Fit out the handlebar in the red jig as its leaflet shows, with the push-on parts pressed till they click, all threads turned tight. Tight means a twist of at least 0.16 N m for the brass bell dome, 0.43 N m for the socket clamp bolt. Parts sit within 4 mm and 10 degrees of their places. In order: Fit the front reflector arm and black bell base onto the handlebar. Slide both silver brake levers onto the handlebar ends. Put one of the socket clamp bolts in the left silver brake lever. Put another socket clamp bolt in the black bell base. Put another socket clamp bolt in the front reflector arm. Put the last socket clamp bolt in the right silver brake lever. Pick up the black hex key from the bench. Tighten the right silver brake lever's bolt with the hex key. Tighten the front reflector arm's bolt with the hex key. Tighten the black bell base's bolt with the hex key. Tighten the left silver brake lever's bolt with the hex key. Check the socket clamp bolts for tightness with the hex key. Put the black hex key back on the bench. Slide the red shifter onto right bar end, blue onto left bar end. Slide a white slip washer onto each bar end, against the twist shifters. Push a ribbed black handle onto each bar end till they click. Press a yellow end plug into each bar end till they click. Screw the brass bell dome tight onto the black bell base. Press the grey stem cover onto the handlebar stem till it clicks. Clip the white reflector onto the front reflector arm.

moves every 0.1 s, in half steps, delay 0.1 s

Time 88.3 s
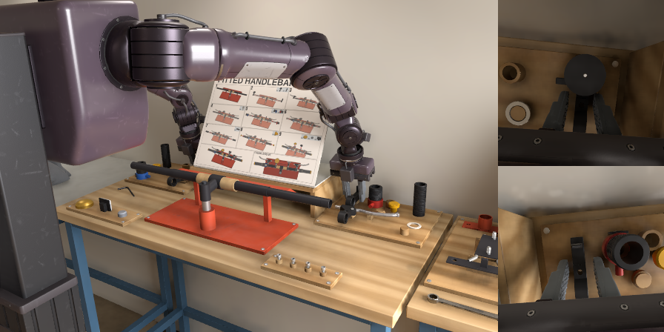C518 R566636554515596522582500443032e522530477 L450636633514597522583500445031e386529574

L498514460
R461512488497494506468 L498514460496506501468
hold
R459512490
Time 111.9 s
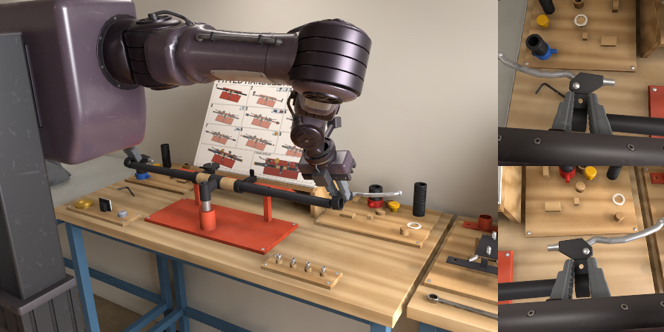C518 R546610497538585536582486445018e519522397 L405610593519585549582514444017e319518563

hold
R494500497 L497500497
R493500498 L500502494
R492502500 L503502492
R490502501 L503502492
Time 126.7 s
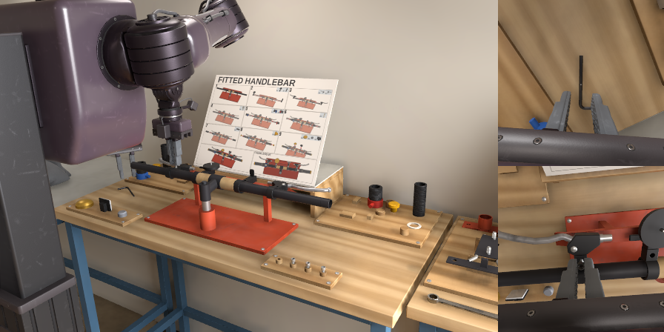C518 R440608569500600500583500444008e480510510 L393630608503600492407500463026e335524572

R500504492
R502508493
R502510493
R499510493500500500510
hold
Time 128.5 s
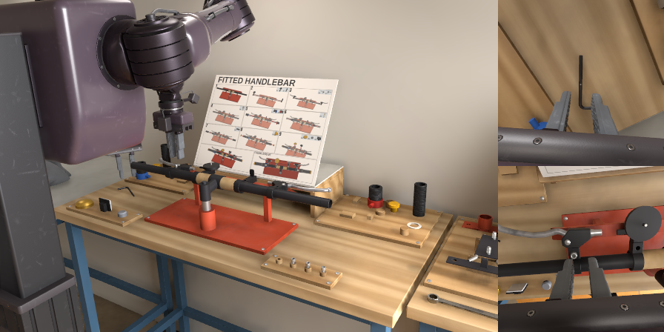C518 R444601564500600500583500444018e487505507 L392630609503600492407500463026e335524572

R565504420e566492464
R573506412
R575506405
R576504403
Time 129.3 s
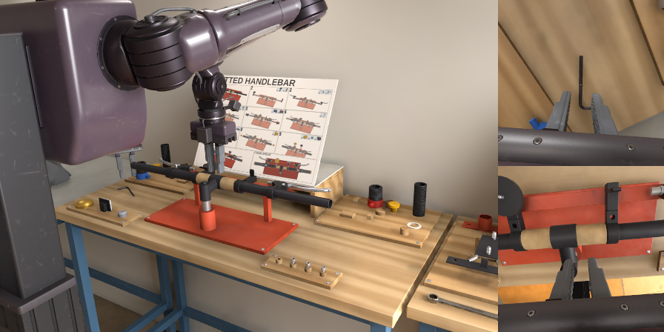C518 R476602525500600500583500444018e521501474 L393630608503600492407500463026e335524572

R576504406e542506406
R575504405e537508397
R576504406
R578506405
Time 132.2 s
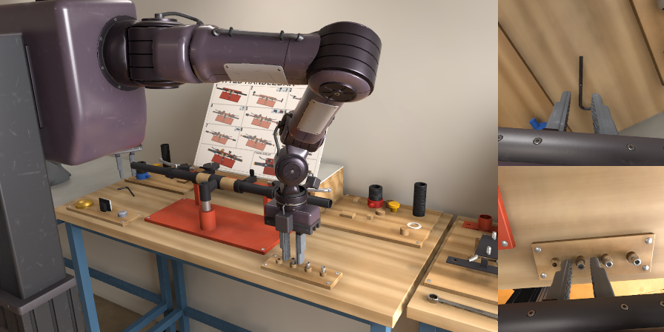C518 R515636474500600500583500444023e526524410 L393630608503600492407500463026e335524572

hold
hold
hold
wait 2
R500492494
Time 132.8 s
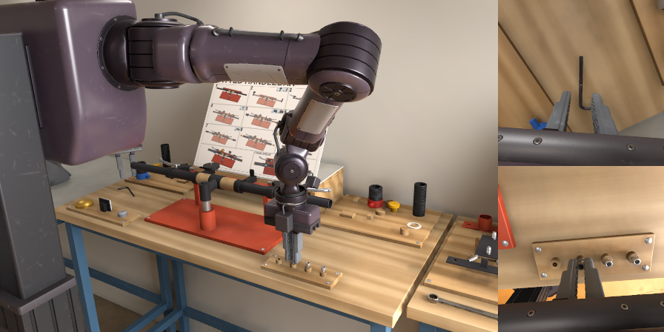C518 R515636474500600500583500444008e526524410 L393630608503600492407500463026e335524572

R499478496
R499458499
R494440506
R483428522
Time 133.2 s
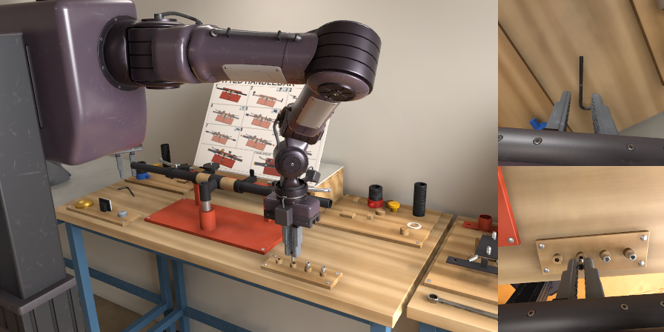C518 R515629474500600500583500444008e525523406 L393630608503600492407500463026e335524572

R471424542500500500500
R464424558
R457428565e535472611 Le537508515
R448440573
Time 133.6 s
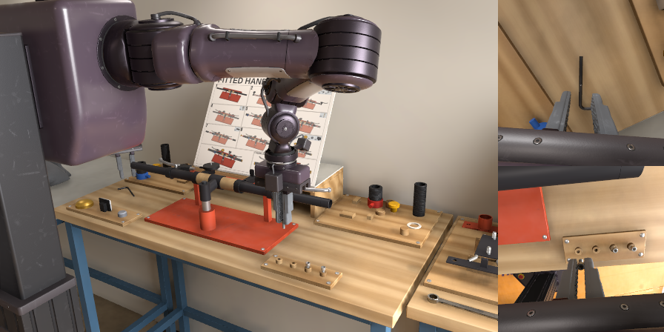C518 R510614483500600501583500444008e527521412 L393630608503600492407500463026e335524572

R444454580e522456646
R437474584e508446657
R435486585e494454651
R432490585e477468648
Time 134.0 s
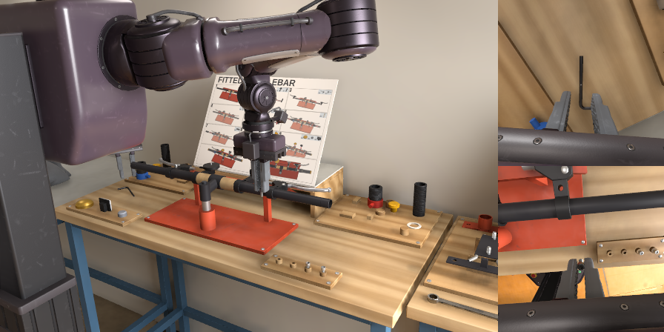C518 R498604501500600500583500444008e532511438 L393630608503600492407500463026e335524572

R431492587e464468641
R434492587e455482631
R434492587e450496618
R432492585e445504610
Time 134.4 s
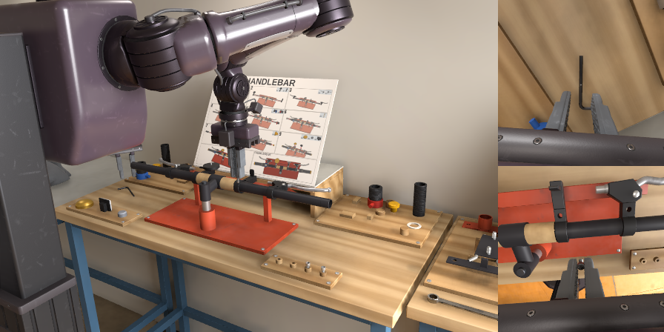C518 R484601521501600500583499444008e526504465 L393630608503600492407500463026e335524572

R434492584e437502601
R437492581e424484594
R441492577e424488583
R448496567e433504568
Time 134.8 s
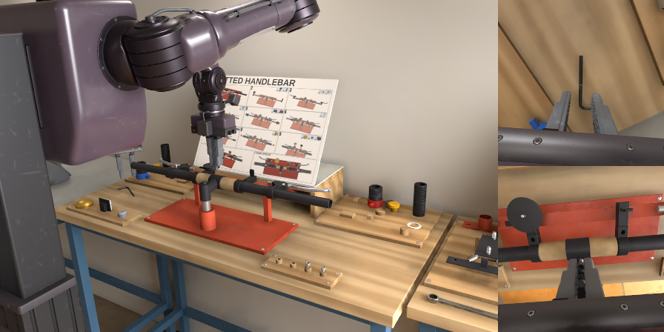C518 R470600541500600499583499444008e513501486 L393630608503600492407500463026e335524572

R458506552
R473522532
R486534514
R496530501
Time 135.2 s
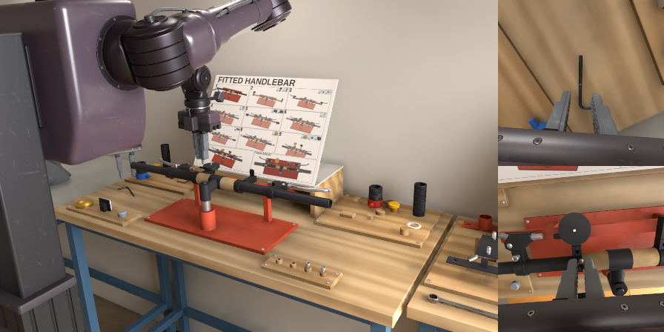C518 R460602554500600500583500444008e501503498 L393630609503600492407500463026e335524572

R499520496
R500510494
hold
hold
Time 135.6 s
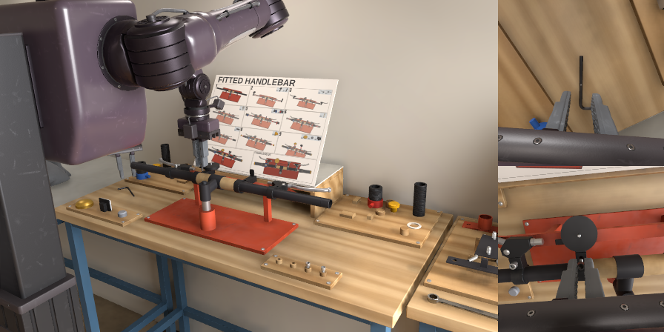C518 R460606555500600500583500444008e501505498 L393630608503600492407500463026e335524572

R500506494
R500510494
R500512494
R500510494
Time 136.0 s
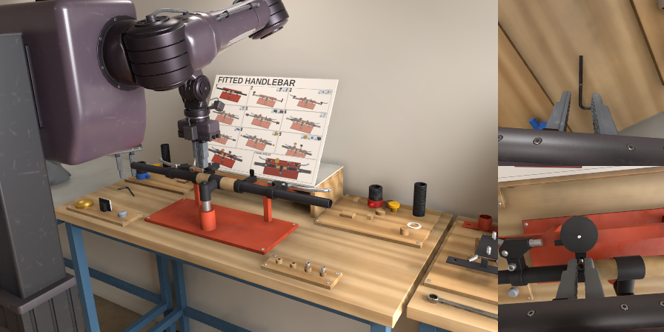C518 R460607555500600500583500444008e501506499 L393630608503600492407500463026e335524572

hold
hold
R500502494
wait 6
R500504494
R500508494
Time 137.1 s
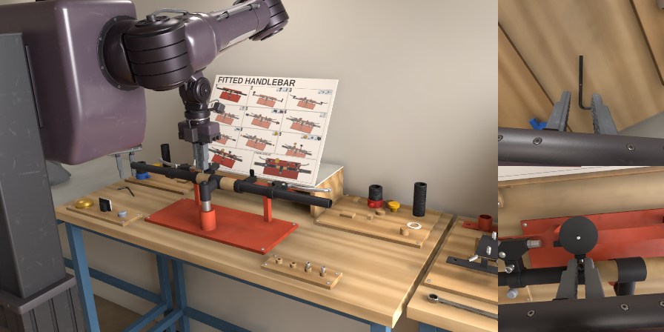C518 R460608555500600500583500444008e501506499 L393630608503600492407500463026e335524572

R500510494
R500508494500500500510
hold
hold
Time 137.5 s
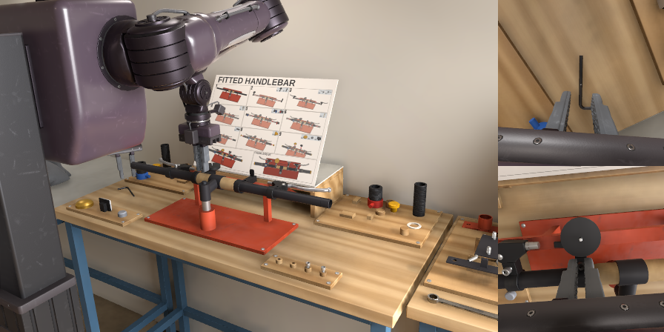C518 R460609555500600500583500444008e501507499 L393630609503600492407500463026e335524572

hold
hold
hold
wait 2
R499490496
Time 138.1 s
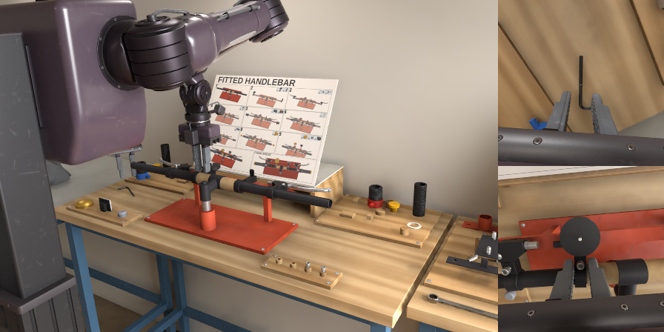C518 R460609554500600500583500444018e501507499 L393630608503600492407500463026e335524572

R500478494
R506464486
R514460475
R527474454
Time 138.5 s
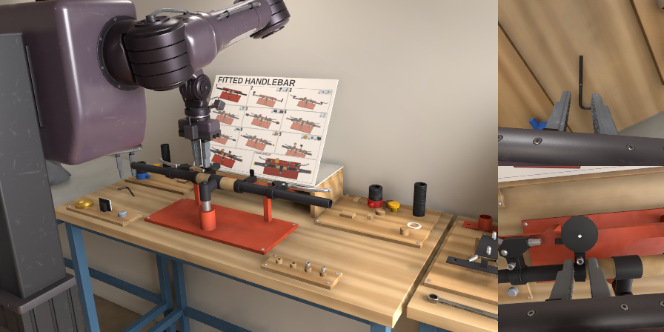C518 R461605554500600500583500444018e502504497 L393630609503600492407500463026e335524572

R540492435
R555504419
R565506409e553498437
R565506403
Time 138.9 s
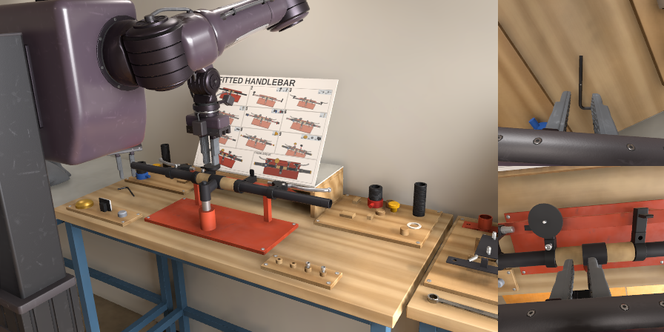C518 R469601541500600501583500444018e513502486 L393630608503600492407500463026e335524572

R566506402
R566506402
R565506403
R566506402e531510406
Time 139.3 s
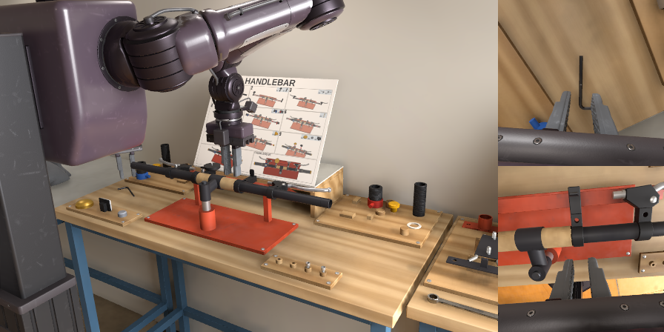C518 R484602521500600501583500444018e525501465 L393630608503600492407500463026e335524572

R566506402e522512400
R566506402e514520394
R568510403e506530394
R569520405e497544394
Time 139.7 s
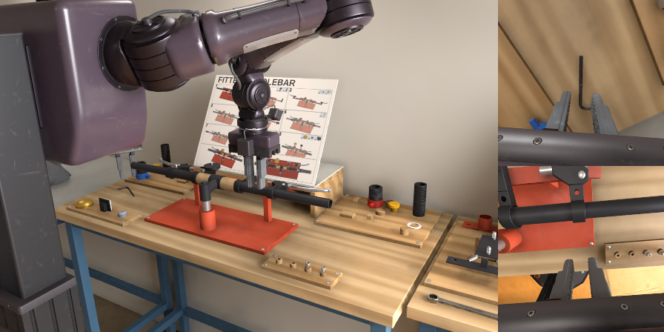C518 R500603497500600501583500444018e530507429 L393630608503600492407500463026e335524572

R566532407499502499505e488556402
R562548414e483554425
R559560423e482538447
R546562438e489520477
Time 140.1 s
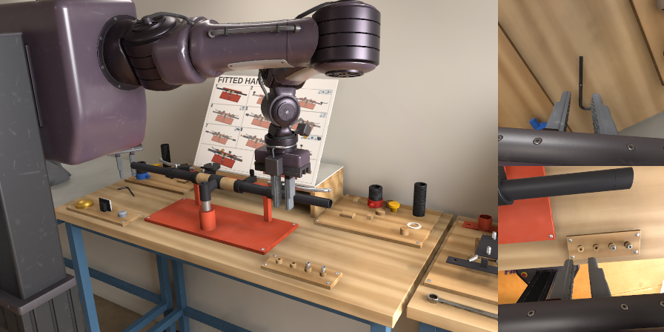C518 R512610481500600501583500444018e526518409 L393630608503600492407500463026e335524572

R535560452e501504504
R526554466e512496521
R517544475
R509528483500500500500
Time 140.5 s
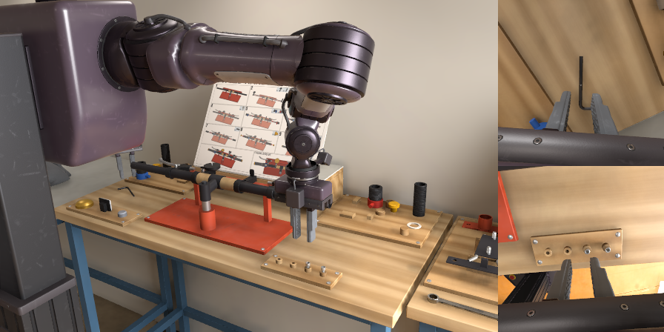C518 R521624470500600500582500443023e521523399 L393630608503600492407500463026e335524572

R503516489
R500508492
hold
hold
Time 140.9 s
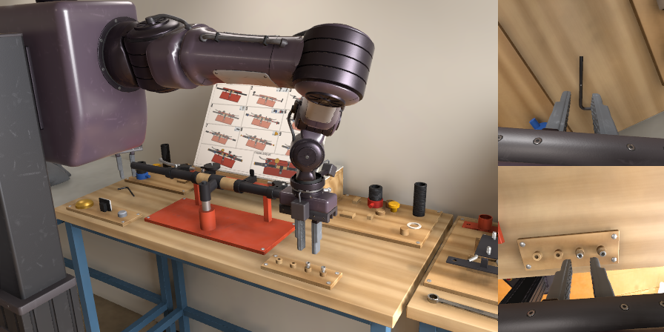C518 R522627469500600500583500444023e520524399 L393630608503600492407500463026e335524572

R499510496
R499520496
R499530496
R497536494
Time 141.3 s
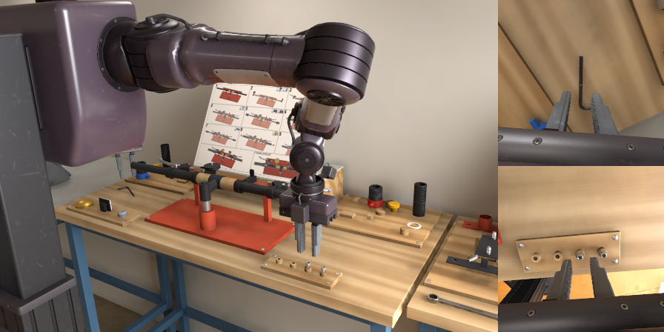C518 R522630469500600500582500443023e522523401 L393630608503600492407500463026e335524572

R497530494e525496551
R499518496e519500545
R497510497
hold
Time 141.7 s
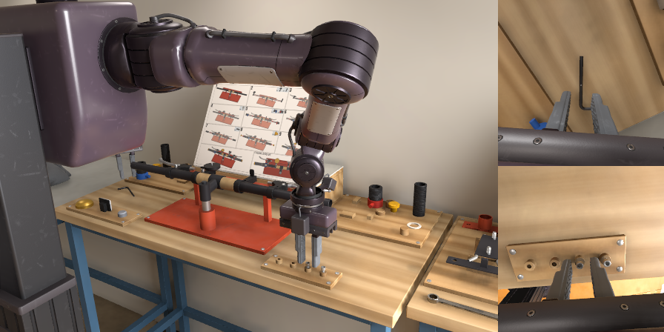C518 R522636469500600500582500443023e523523404 L393630608503600492407500463026e335524572

hold
R500500494500500500477
hold
hold
hold
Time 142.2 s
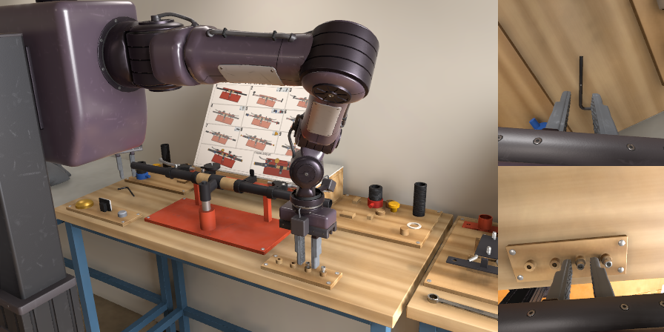C518 R522636469500600500583500444023e523523404 L393630608503600492407500463026e335524572

hold
hold
hold
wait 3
R499490496
